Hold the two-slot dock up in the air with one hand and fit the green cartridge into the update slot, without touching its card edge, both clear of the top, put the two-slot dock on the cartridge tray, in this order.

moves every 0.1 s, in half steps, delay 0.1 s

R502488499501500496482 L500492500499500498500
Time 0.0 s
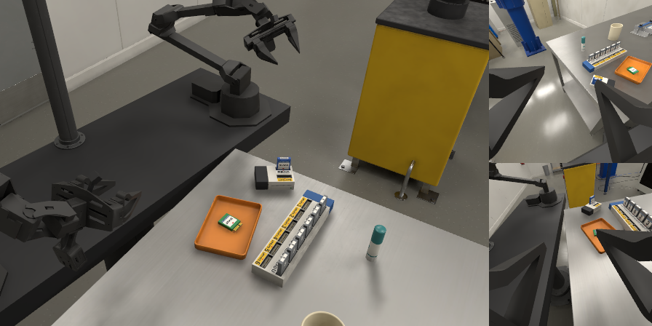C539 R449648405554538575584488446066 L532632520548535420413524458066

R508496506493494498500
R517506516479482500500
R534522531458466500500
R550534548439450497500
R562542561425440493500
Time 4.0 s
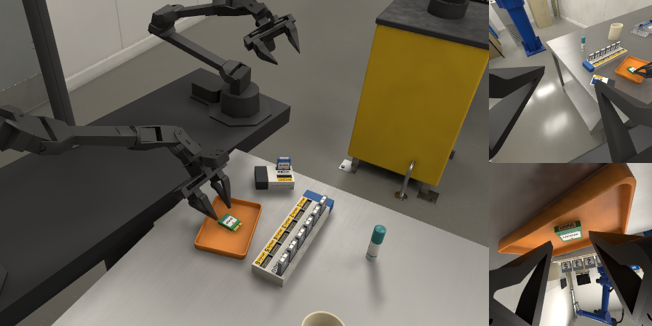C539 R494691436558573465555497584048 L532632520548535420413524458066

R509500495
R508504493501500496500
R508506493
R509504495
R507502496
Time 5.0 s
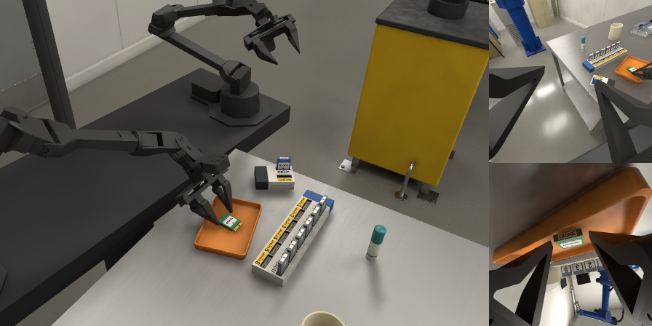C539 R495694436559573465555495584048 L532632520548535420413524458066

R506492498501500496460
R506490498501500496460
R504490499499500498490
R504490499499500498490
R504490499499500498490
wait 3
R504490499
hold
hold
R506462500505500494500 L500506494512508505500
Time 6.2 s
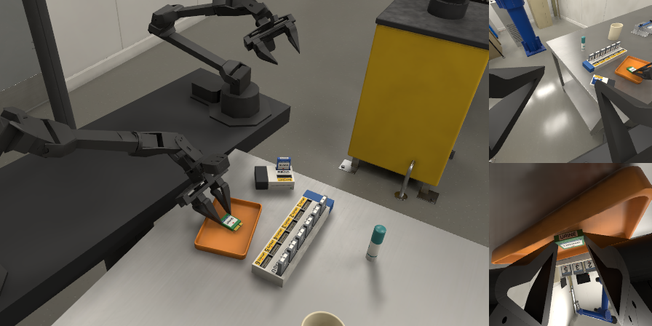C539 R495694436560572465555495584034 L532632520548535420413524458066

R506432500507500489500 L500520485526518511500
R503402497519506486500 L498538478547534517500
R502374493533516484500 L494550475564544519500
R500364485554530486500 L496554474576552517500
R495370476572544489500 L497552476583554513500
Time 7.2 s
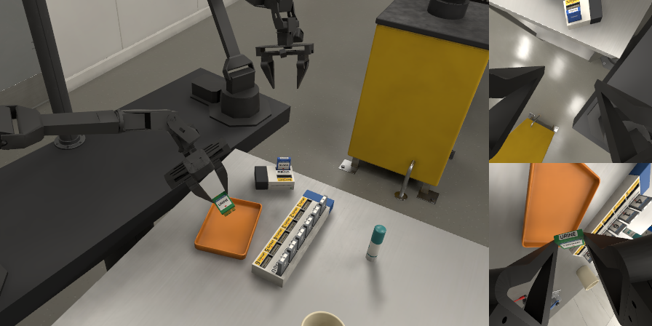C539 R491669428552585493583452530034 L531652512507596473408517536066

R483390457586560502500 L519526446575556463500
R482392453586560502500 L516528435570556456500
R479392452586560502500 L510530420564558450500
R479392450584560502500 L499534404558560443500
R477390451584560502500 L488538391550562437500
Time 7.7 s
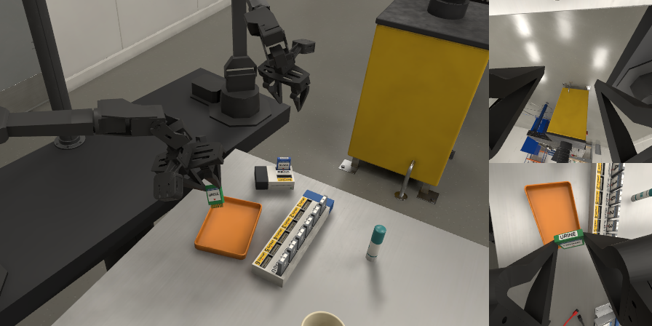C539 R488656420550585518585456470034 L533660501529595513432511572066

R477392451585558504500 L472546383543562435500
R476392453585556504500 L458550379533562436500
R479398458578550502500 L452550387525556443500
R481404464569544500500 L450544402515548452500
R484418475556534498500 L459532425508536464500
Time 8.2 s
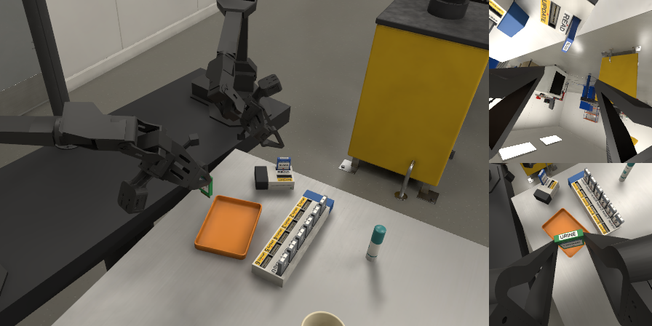C539 R485641410556572541565493424034 L526672480571569516472506596066

R487430483541524498500 L468522443503526474500
R491446490526514496500 L480510460
L488502474497510490500
L495494483
R492466500
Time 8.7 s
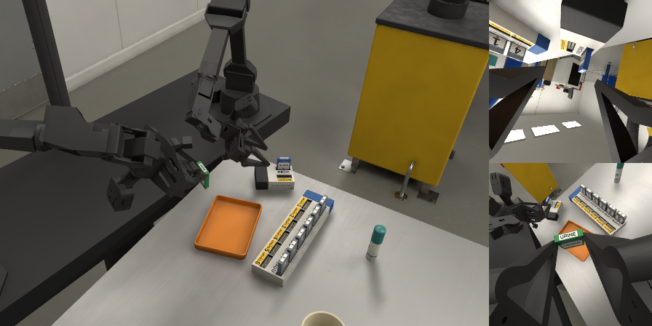C539 R484635407560564548554512416034 L521677472582557508487505599066

L497492490496502499500
L497492490
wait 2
L515496500490500501500
L531502507484498501500
L548514515480496502500
L553518518480496502500
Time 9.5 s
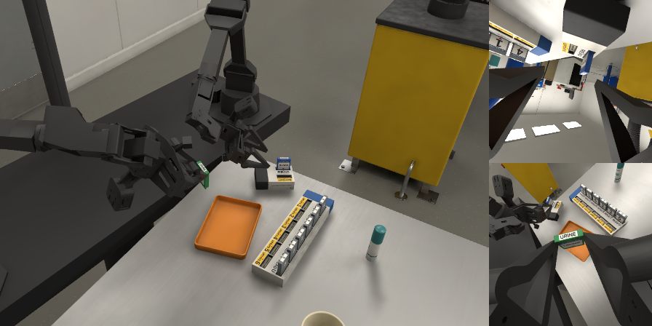C539 R484635407560564548554512416034 L523680473582557506487508599066

L544526514
L530530510
L516520504
L509512502
hold
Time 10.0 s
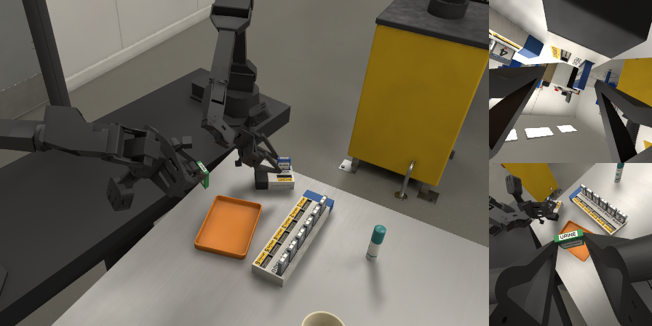C539 R484635407560564548554512416034 L530686475581559503485515598066

L504500499
hold
hold
L501504498499500498500
L501510496
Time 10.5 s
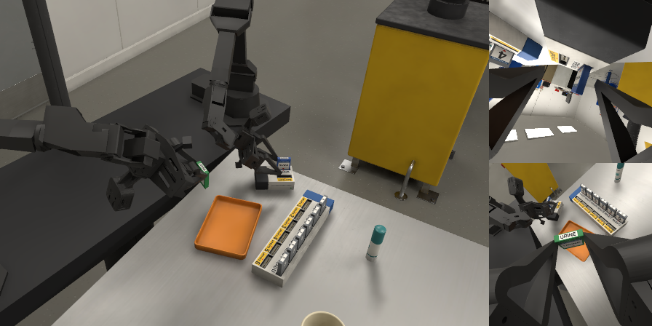C539 R484635407560564548554512416034 L530687476581559503485515598066

L501514496499502498500
L500514494499502498500
L499510490
L500506485498502499500
L501502481498502499500
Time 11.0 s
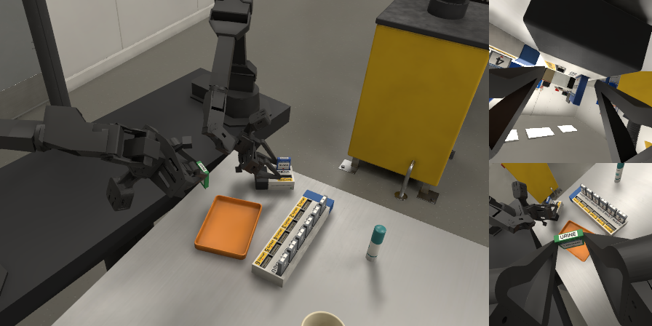C539 R484635407560564548554512416034 L530691475581558504485514598066

L501498477500504500500
L502498479504504501500
L504502484511504503500
L507506488513502502500
L510512491513500500500
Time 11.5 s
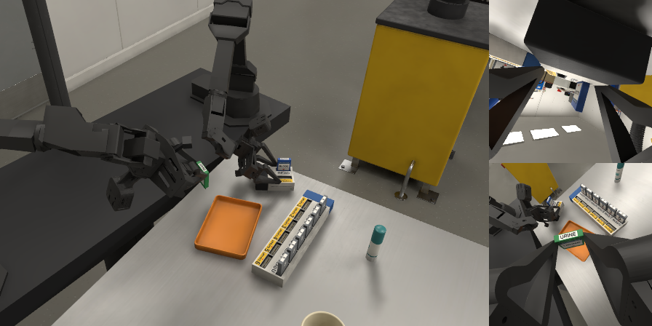C539 R484635407560564548554512416034 L530692473581558505488507599066

L514518490508500500500
L514520490
L511516488500500500500
L509508487
hold
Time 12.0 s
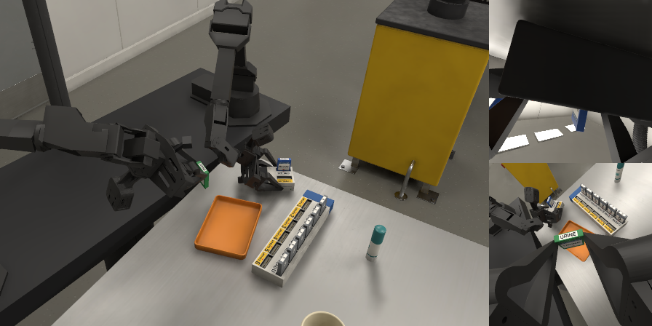C539 R484635407560564548554512416034 L532697473581558509488501599066

hold
L503494491
L503494491496500499490
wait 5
R495478504 L499470490
R498486509501500496500 L495446485494502502500
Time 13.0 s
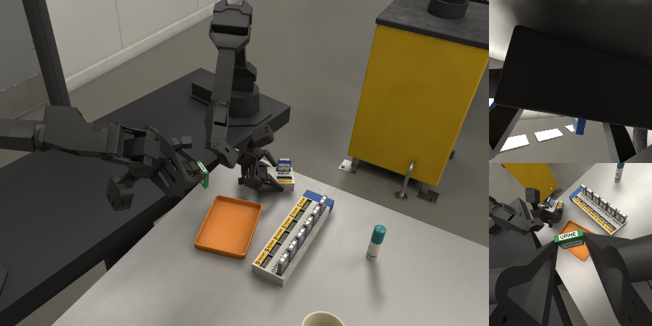C539 R484635407560564548554512416034 L532697473581558509488502599065

R504488513499498496500 L489416476492508502500
R508488521494496495500 L478390461487518506500
R514490525491494497500 L460382435486536508500
R515492529486490496500 L440386409484552511500
R514494531484490496500 L422402385484562511500
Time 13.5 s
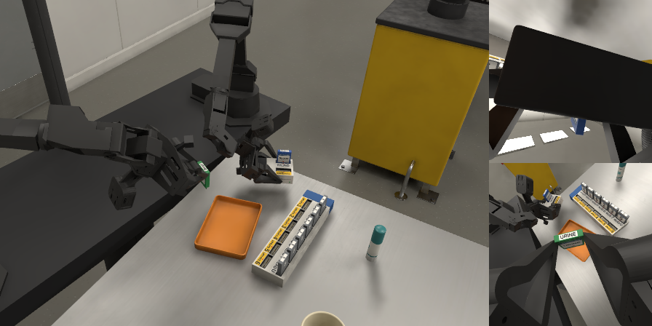C539 R485637410559566547555510417034 L529685468579561500500500600065

R513496530484488496500 L412420372482564510500
R513500530486490496500 L406442365485560506500
R512502528491492497500 L405458363487558504500
R514504525492494494500 L403470364488556502500
R513504523494494493500 L402474368487556500500
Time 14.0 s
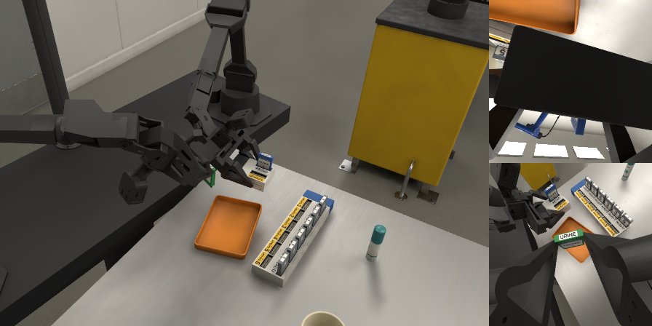C539 R487640415555570544561502421034 L511677445568565465541506591065

R512508519494496495500 L410466379485552500500
R509510516 L420462392485548498500
R508506514 L437460414487538498500
R505500511 L455460434489528499500
L472464456489518499500
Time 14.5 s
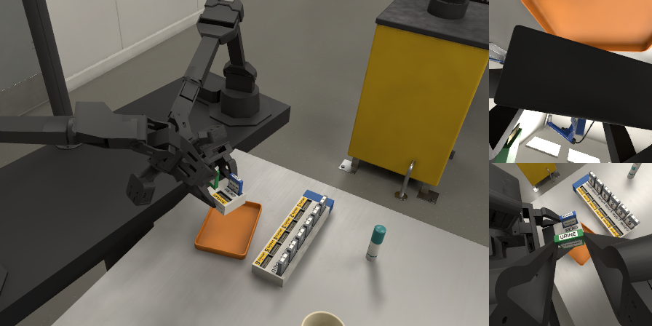C539 R488644418555571543562499422034 L497675426554563444566509574065

R501496504
L491474484
L494474487494502500500
hold
hold
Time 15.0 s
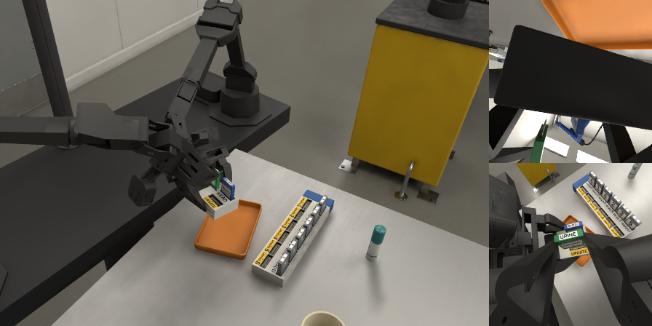C539 R488645419555571543562499422034 L494673422550561439571510569065

L495476491
hold
R501494504
R504504501501500498500 L498472494494500502500
R508518498502500499500 L499468496
R510528497504502499500
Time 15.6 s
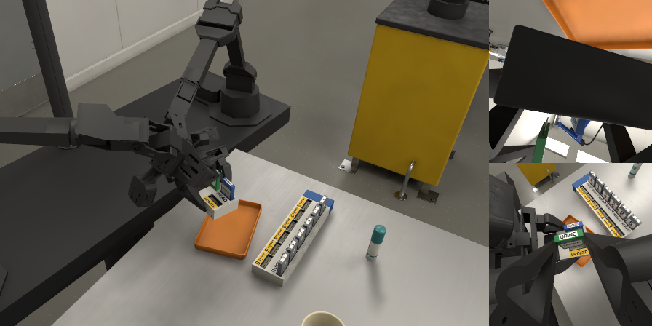C539 R489646419555571543562499422034 L493673422550561439571510569065

R511532495
R511526495504502499500 L500466494492500500500
R509518495
R507506496
R505500496
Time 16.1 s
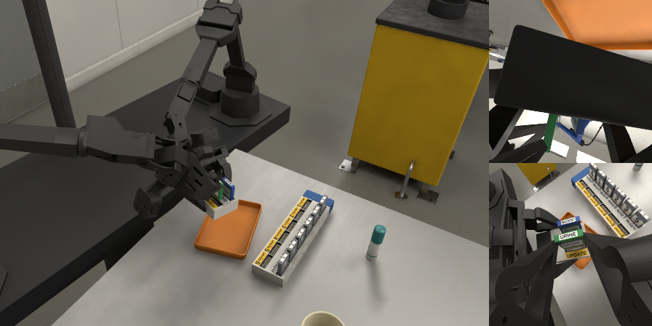C539 R490653418554571544562501422034 L493673422550562439571510569065

hold
R503492497501502498500
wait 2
R503492495
R500496494502504499500
R500500494
R501502496
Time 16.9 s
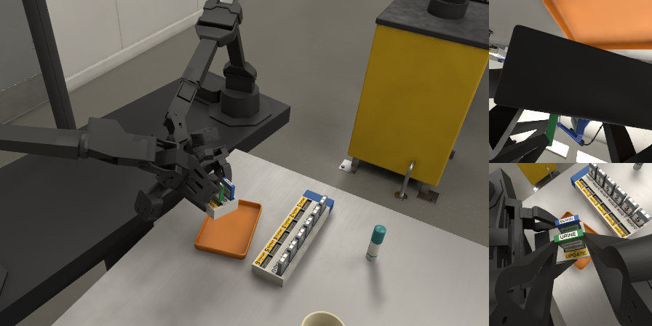C539 R490654418554571544562501422034 L493673422550562439571510569065

R503502497
R502504499 L500464494
R500506506500498500500 L506460492490498501500
R495512512 L512452490
R495520510499498504500 L511442488485498500500
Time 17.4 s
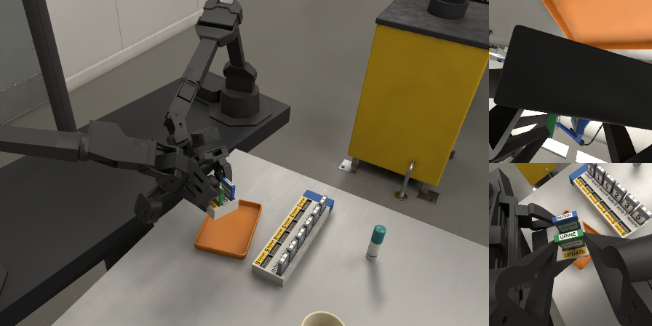C539 R490656418555571544561501421034 L494673422550562439571510569065

R493528506498498507500 L509434487484498501500
R494532500 L504428486
R495536497498500509500 L502424485482500501500
R494536495
hold
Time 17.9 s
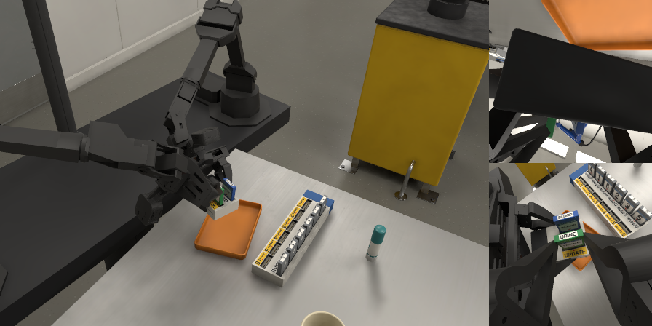C539 R490656418555571544562501421034 L494674422550562440571511570065

L501422483
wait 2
R490518509500498506500 L511436486485498500500
R486508523501498504500 L517446487487498500500
R487506525 L519448488
R486510523 L519444486
R488520514500498506500 L514434483484498501500
R489530505498498509500 L508424483481498499500
R490532501 L505422482
R491532498497500509500 L503422482479500500500
hold
L503422480480500502500
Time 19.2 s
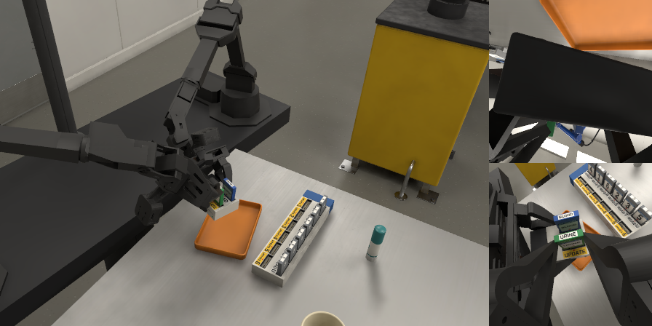C539 R490656418555571544561501421034 L494674422550562440571510570065

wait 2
R498502499499500502500 L500442487485500500500
R501478498502500499500 L498460492490500501500
R504474499507500502500 L498464492
R506476498511498507500
R508482500
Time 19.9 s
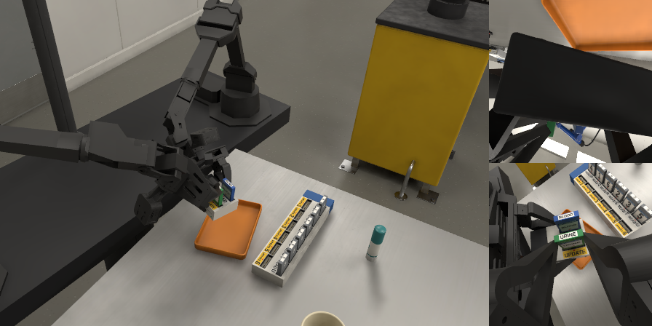C539 R490656418553572545562503421034 L493674422550562439571511570065

R508486500507500502500
R506494498
R502500501502502499500 L502464493
R498506509502500499500 L508458491492500500500
R494514514501498504500 L513452488489498499500
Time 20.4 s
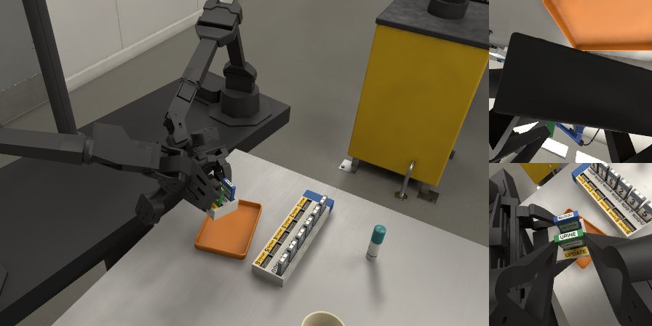C539 R491656418551572547562507422034 L494674422550562439571511570065

R491520513 L512442486485498500500
R492528509498496507500 L510432485484498501500
R492532502498498509500 L508428483
R494534500497498509500 L505424482481500499500
R493534498
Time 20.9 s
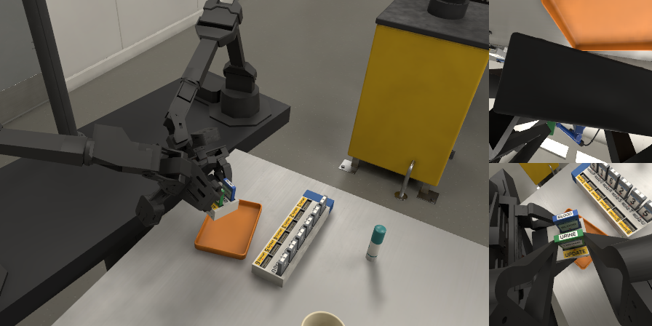C539 R491657418551572547562508422034 L494674422550562440571510570065

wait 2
R491550497495498512500 L508406479477500501500
R489568497494498514500 L511392474473498500500
R486580496492498517500 L514378471469498501500
R484590496491496519500 L516368468467498501500
R482590497492496521500 L514364469465498500500
R480592497 L513362467
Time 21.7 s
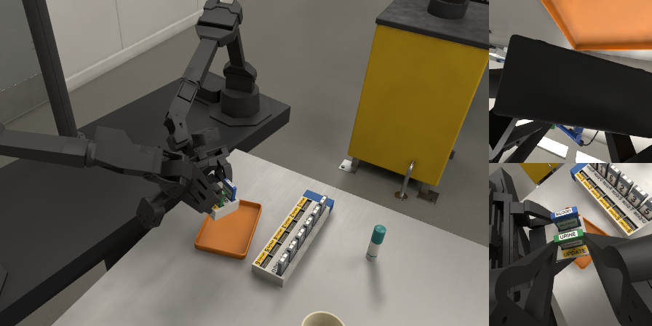C539 R491658417551572547561508422034 L494673422550562440571510570065

R481594499 L513360467
hold
L514362469
hold
hold
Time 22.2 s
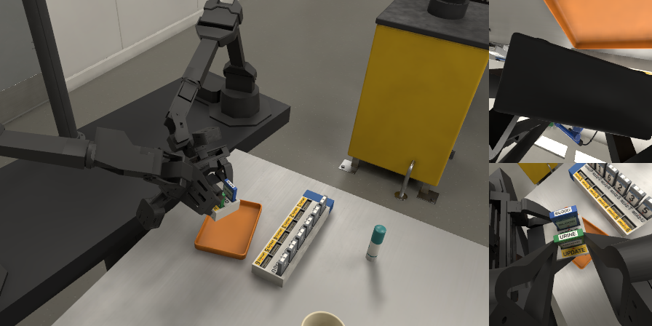C539 R491659417551572547561508421034 L494673422550562440570511570065

R483562505494494514500 L506396477475500499500
R487532506496496507500 L500426485483502499500
R492504507498496501500 L495454491489502499500
R496480507501498496500 L491478498496504499500
R497470509502498491500 L490490501498504499500
R498462509 L488496502500504500500
R500458508503498489500 L490496501
hold
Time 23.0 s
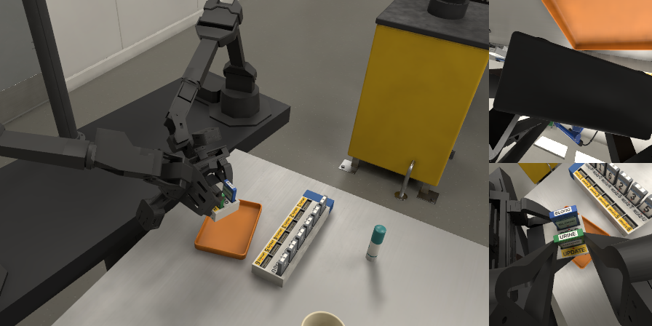C539 R491659417551572547561508421034 L494674422550562440570511570065

hold
R500470506502498493500 L493480496496502499500
R498480507501498496510 L494468493494502500500
R498484507501498496508 L494466493
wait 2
R499478502 L496466493492502500500
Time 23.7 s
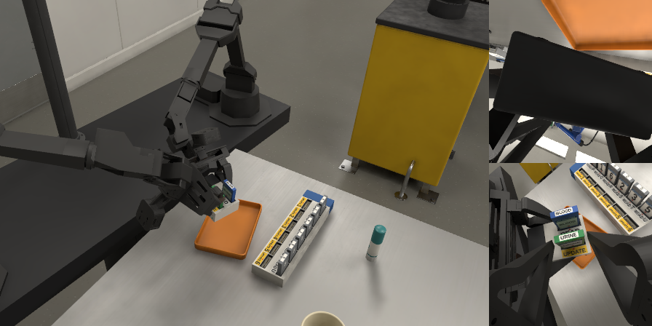C539 R491659417550572547562508422044 L494674422550562440571510570065

R496456495500500494500
R488434481500500492500
R471420452496504493500
R451414421491506492500 L498466494492498500500
R432446399488510493500 L506468498493484498500
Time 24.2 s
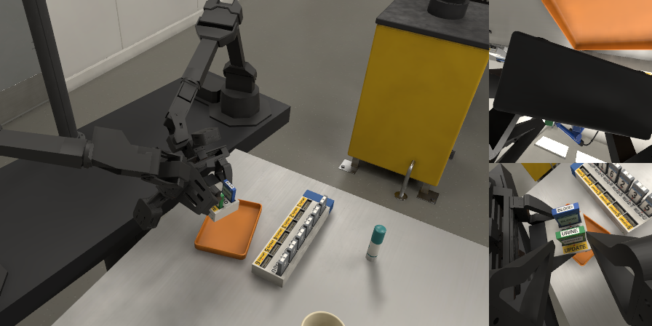C539 R488655414550573546562507422042 L494674422550562440571511570065

R420484392484510496500 L516472504494464493500
R417514395482510497500 L533486513494436485500
R421526403482510497500 L546504522494418479500
R431522414484510496500 L549526525491420478500
R446510431488508495500 L544542520492434479500
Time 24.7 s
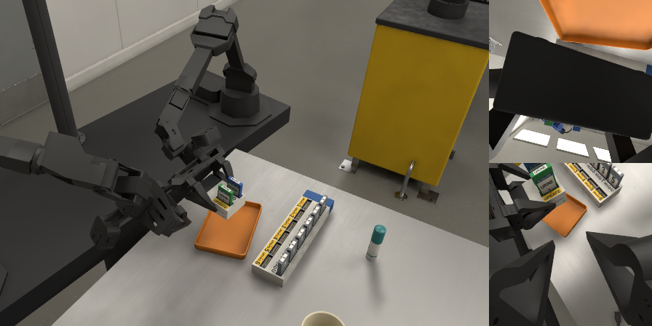C539 R474658395551578536557500418042 L499675425569558457548508587065

R464496456492506494500 L530544510492458486500
L521536502493478492500
L516520497
L511506495495498497500
R499478498 L507496496
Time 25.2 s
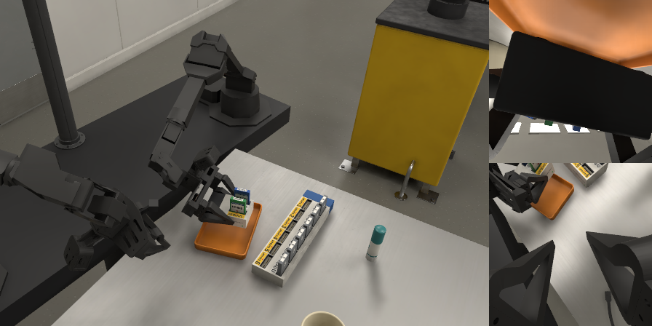C539 R467662387552580530554496416042 L505687429584550480520507598065

hold
hold
hold
L504496493496498501500
L503508491497498503500
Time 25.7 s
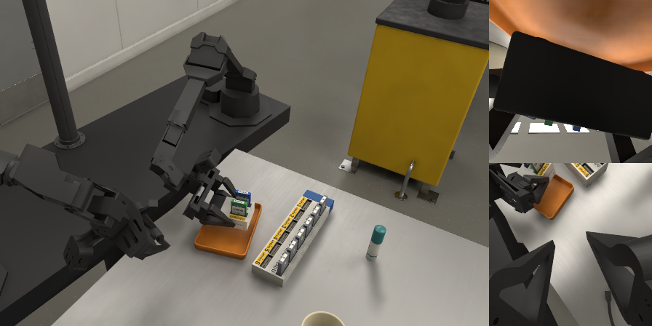C539 R467662387552580529554496416042 L505688429584550480520506598065

L503520491495496504500
L505522488495496504500
L505520490
L503518491
L504510493
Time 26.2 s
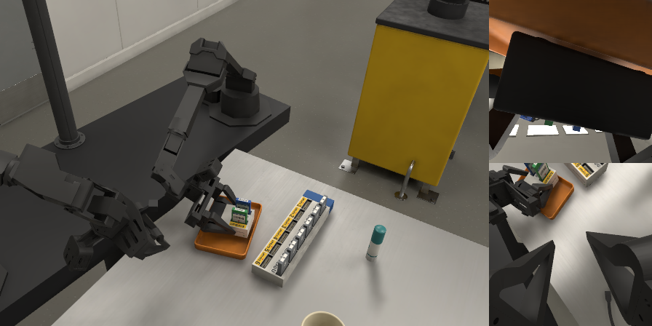C539 R467662387552580529554496416042 L505694429584552482518505598065

L505506494496500499500
hold
hold
hold
L503500497500500500510
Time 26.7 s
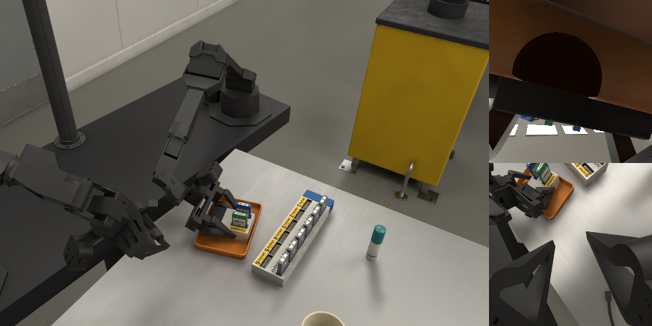C539 R467662387552580529554496416042 L506696428584551481518507598065

hold
L499486496496500501500
L491460492491498505500
L485440490489498505500
L476424490
L470408490
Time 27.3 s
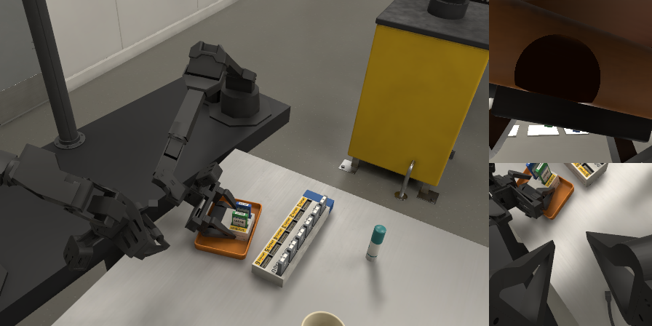C539 R467662387552580529554496416042 L505697429584551482518505598066

L464396492488502503500
L469390501490502507500
L476386511494502514500
L479384533496502522500
L479392563501500531500
